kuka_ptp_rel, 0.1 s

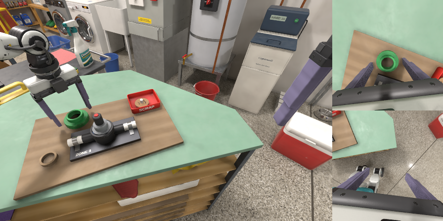R joints -19 132 43 114 132 -88 46, 356 -259 250, 0 0 -100, 0 -100 0, 128. L joints 106 53 -114 82 -79 81 80, 521 370 52, 0 0 -100, 81 -58 0, 104. Torso joints 363. Base. Camera 151 6 455, 71 5 -70, 7 -100 0

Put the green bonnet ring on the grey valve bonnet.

L: PTP_REL {A1 -0.89, A2 -0.03, A3 -0.14, A4 -0.08, A5 -0.33, A6 -0.93, A7 0.00}
